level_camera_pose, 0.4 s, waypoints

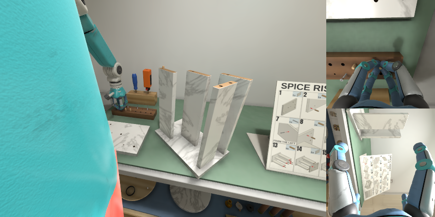R 278 231 -17, 9 1 100, 71 -71 -6, 126, tips 0 -86 115, 86 0 115, 0 86 115, -86 0 115. L -242 347 611, 0 100 1, -85 1 -53, 3, tips 0 8 123, 8 0 123, 0 -9 123, -9 0 123. Base. Head 59 30. Camera 399, 0 50 87, 100 0 0
R569558246509501600571429494126t500500500i500500500m500500500r500500500 L439587403500600501415501447003t500500500i500500500m500500500r500500500 B500500500 E500500

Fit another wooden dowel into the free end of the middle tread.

Rm500501499 L439581403500600501416501447000t500494497i493500496m500508496r509500495 E499500
